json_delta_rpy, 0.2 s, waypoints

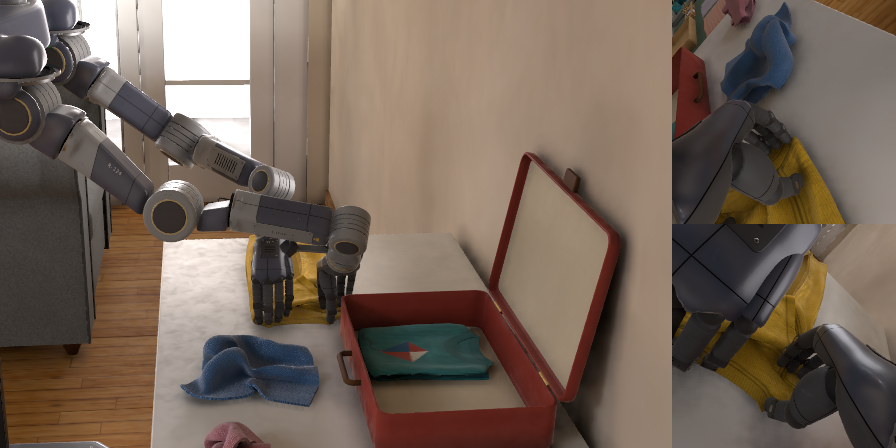R 602 -186 17, 0 4 -100, -6 100 4, 39, tips 15 20 125, 21 74 125, 4 74 125, -13 73 122, -27 74 109. L 480 -187 17, 1 4 -100, 6 100 4, 39, tips 15 -20 124, 21 -73 125, 4 -74 125, -13 -72 122, -28 -74 109. Base. Camera 420 -1970 858, 10 93 -35, 99 -10 2

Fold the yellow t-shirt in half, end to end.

{"right": {"position": {"x": -0.4, "y": 1.9, "z": -3.0}, "rotation": {"roll": 0.0, "pitch": 0.2, "yaw": 0.0}, "grip": 0.12, "thumb": {"thumb_x": 2.0, "thumb_y": 25.0, "thumb_z": -7.0}, "index": {"index_x": 0.0, "index_y": -13.0, "index_z": -3.0}, "middle": {"middle_x": 0.0, "middle_y": -7.0, "middle_z": -2.0}, "ring": {"ring_x": 0.0, "ring_y": -4.4, "ring_z": 0.0}, "little": {"little_x": 0.1, "little_y": -4.0, "little_z": 0.0}}, "left": {"position": {"x": 0.0, "y": 3.2, "z": -2.8}, "rotation": {"roll": 0.2, "pitch": 0.2, "yaw": 0.0}, "grip": 0.09, "thumb": {"thumb_x": 2.0, "thumb_y": -27.0, "thumb_z": -7.0}, "index": {"index_x": 0.0, "index_y": 14.0, "index_z": -3.0}, "middle": {"middle_x": 0.0, "middle_y": 7.0, "middle_z": -1.0}, "ring": {"ring_x": 0.0, "ring_y": 3.3, "ring_z": 0.0}, "little": {"little_x": 0.1, "little_y": 3.4, "little_z": 0.0}}, "base": {"forward": 0.0, "left": 0.2, "turn_left": 0.0}}
